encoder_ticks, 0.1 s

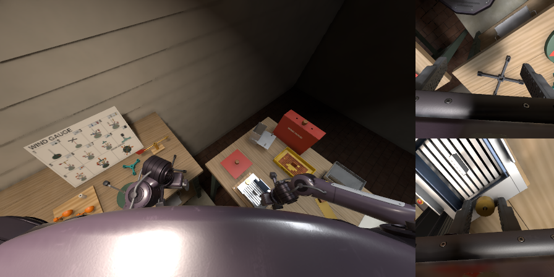R joints 16 68 -70 109 -43 -35 -78, 245 -291 72, 0 0 -100, 14 -99 0, 37. L joints -31 9 -16 135 -5 -103 23, 269 148 234, 0 0 -100, 0 100 0, 110. Torso joints 946. Base. Camera 122 -1 843, 54 1 -84, 1 -100 0
2228,2823,1247,3286,1558,1645,1158,37,1692,2145,1866,3586,1988,877,2311,110,946,0,0,2048

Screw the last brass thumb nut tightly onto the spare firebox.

2266,2825,1203,3285,1563,1651,835,37,1692,2145,1866,3586,1988,877,2311,110,946,0,0,2048
